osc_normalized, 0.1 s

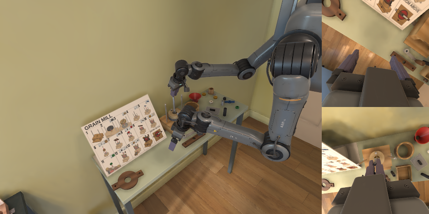R 586 18 247, 35 -12 -93, -31 -95 0, 8. L 436 270 143, 32 2 -95, 6 -100 0, 94. Base. Camera 52 892 908, 48 -65 -59, -84 -53 -9

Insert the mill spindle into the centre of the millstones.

[0.003, -0.001, -0.021, 0.000, 0.000, 0.000, 1.00, 0.000, 0.000, 0.000, 0.000, 0.000, 0.000, -0.99, 0.000, 0.000, 0.000]
